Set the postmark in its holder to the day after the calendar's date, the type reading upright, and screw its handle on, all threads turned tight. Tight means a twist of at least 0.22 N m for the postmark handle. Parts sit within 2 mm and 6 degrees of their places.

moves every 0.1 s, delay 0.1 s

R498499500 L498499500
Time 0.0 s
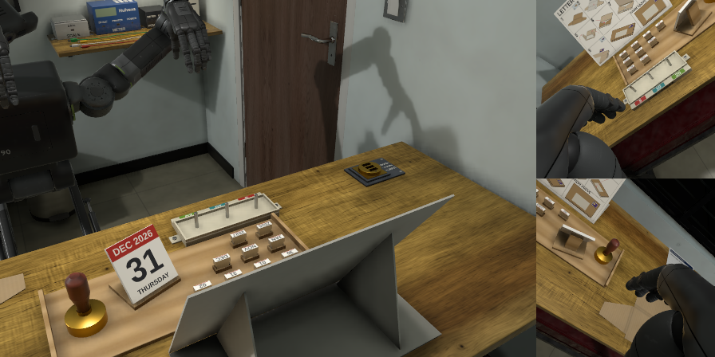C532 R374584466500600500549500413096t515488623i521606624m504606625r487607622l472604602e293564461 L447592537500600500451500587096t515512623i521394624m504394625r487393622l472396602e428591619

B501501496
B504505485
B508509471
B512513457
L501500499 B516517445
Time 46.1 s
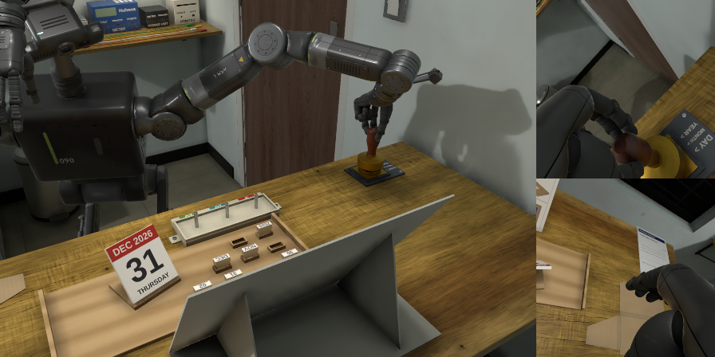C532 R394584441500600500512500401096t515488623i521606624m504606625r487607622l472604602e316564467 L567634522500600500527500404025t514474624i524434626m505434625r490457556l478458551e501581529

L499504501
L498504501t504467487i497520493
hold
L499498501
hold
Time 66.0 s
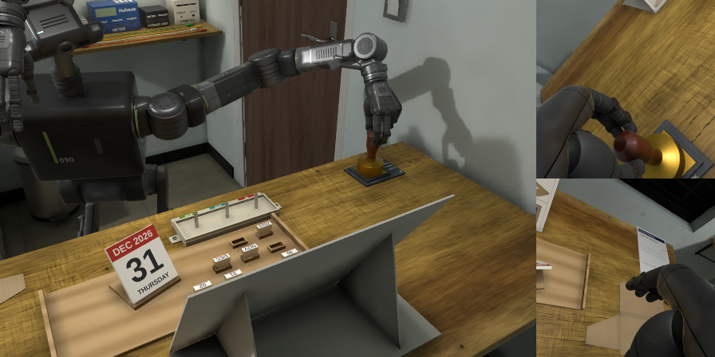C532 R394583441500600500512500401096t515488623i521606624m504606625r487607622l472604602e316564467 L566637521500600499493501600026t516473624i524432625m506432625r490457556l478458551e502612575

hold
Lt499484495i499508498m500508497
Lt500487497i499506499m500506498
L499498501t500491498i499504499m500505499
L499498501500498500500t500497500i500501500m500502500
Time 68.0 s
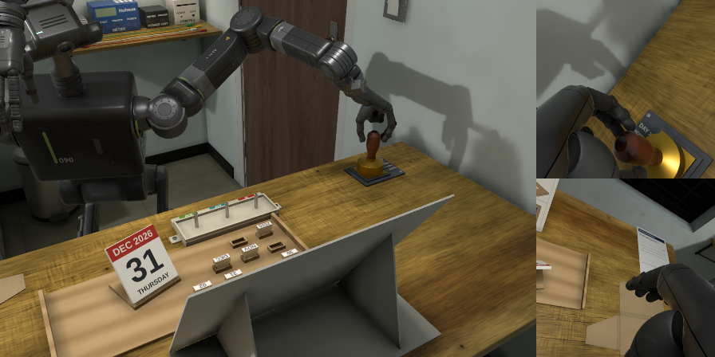C532 R394583441500600500512500401096t515488623i521606624m504606625r487607622l472604602e316564467 L566636522500600499406500467039t515480624i524426625m506426626r490460566l479460558e490581571

L498499499500447500500
L499499500500448500500l500501501e520496450
L499499501500447500500
L499499501500447501500e519506449
L498500501500446501500e514505443
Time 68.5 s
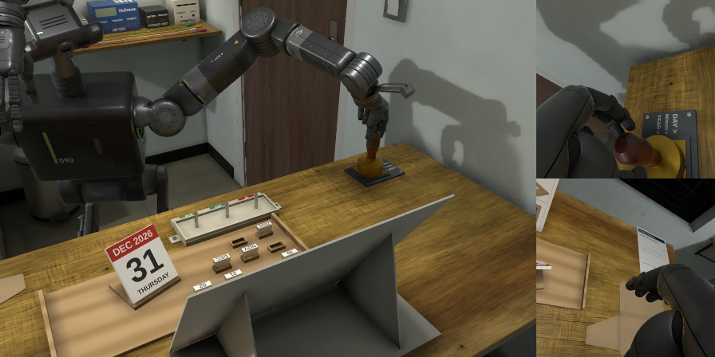C532 R393583441500600500512500401096t515488623i521606624m504606625r487607622l472604602e316564467 L566636521501600500468500405039t515480624i524426625m506426626r490460566l478461559e499580547

L499499501500448500500e509505437
L499498500500464499500e505506453
L499498500499483499500
hold
hold
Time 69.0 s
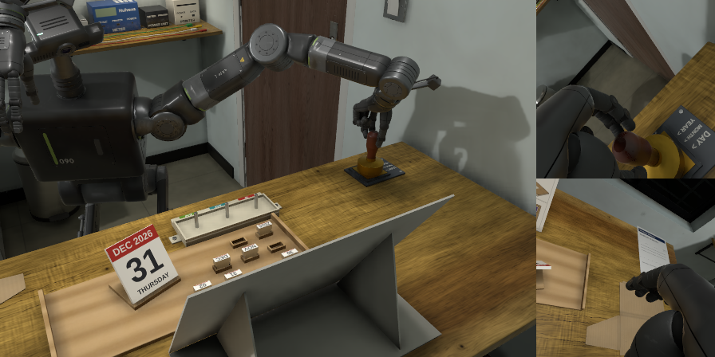C532 R394584440500600500512500401096t515488623i521606624m504606625r487607622l472604602e316564467 L566637521501600500528500404039t515480624i524426625m506426626r490460566l479461559e502581530

hold
hold
L499499500500501500500t500498500i500502500m500503500
L499498501500502500500t500493500i500508500m500508500
L499498501500506500500t500488500i500511500m500511500
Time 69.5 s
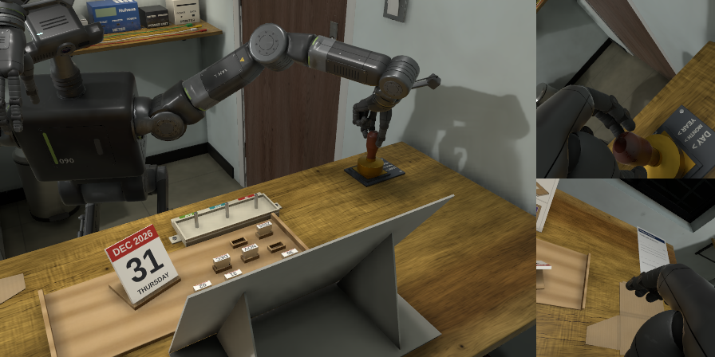C532 R394584441500600500512500401096t515488623i521606624m504606625r487607622l472604602e316564467 L566637521500600500527500404037t515479624i524427625m506428626r490460566l479461559e502581530

L499498501500511500500t500494499i499503499m500503499
L498499501500523500500t501488497i499504498m500505497r500500497l500499498
L499499501500534500500t501480494i498508497m499509495l501500497
L498498501500546500500i499509498r500500497l501499497e480477531
L498498502500552500500t500480494i499510498m500510497r500500497l501499498
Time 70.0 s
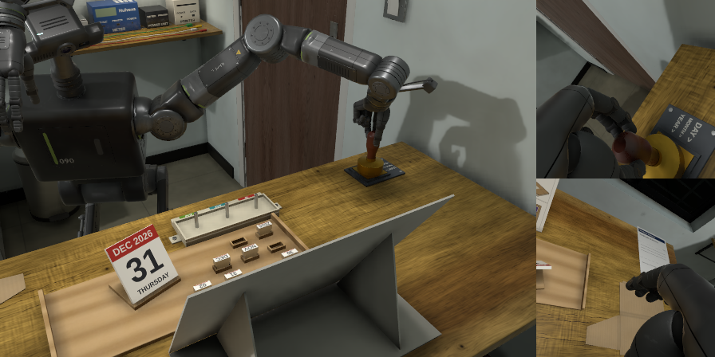C532 R394584441500600500512500401096t515488623i521606624m504606625r487607622l472604602e316564467 L567637521500600499491499400026t516474624i524433625m506433625r490460563l479461557e496574539

L498498502500555499500l500500498
L499498501500556499500r500500497l500500498
L499498501501556499500r500500497l500500498
L499498501501556500500e484511554
L499498502500556500500t499480494r499499497l500499498
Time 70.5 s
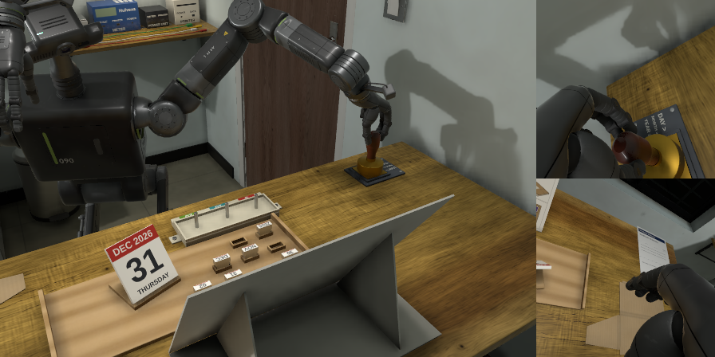C532 R393583441500600500512500401096t515488623i521606624m504606625r487607622l472604602e316564467 L566637521500600500414500450026t516474624i524433625m506433625r491460559l479460554e486572564

L499498502500556500500
L499498502500554499500
L499498502500552499500r500499499l500499499
L500498502500552500500
L500498502500552500500
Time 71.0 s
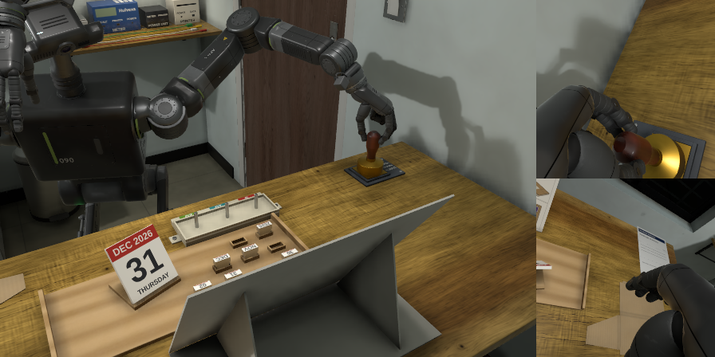C532 R394584441500600500512500401096t515488623i521606624m504606625r487607622l472604602e316564467 L566637521500600500408500539026t516473624i524433625m506432625r490459557l478458552e486592585

L500498501500553501500r500498499l500500499
L500498501500554501500
L500498501500557501500
L499498501500557500500
L499499501499544500500
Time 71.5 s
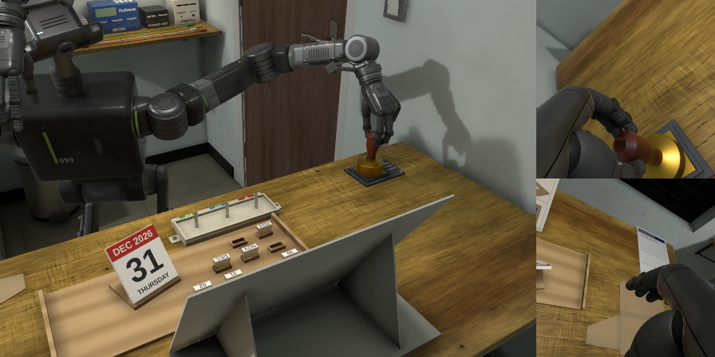C532 R394583441500600500512500401096t515488623i521606624m504606625r487607622l472604602e316564467 L566637521501600500476500597026t516473624i524433625m506432625r490457556l478458551e500611578

L498499501499522501500
hold
L499498501501501501500t498480494
hold
hold
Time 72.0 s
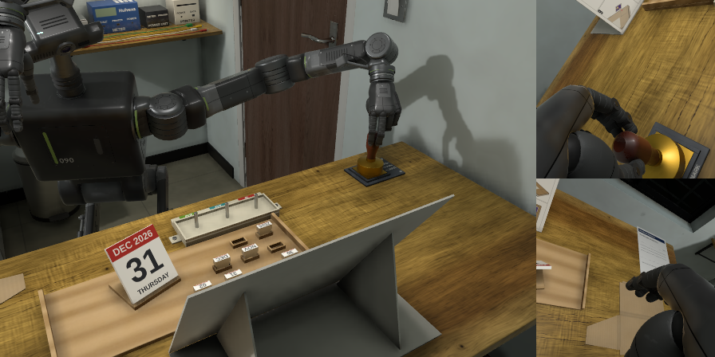C532 R393583441500600500512500401096t515488623i521606624m504606625r487607622l472604602e316564467 L566637521500600500505500600026t516473624i524433625m506432626r490457556l478458551e504612573

L499498501500498500500t499486496i499507498m500507497
L499498501500496500500t500496499i500502499m500502499
L499498501500489500500t500501500i500499500m500499500
L499498501500481500500t500501500i500499500m500499500
L498498501500466500500t500502500i499498500m500499500e479489527
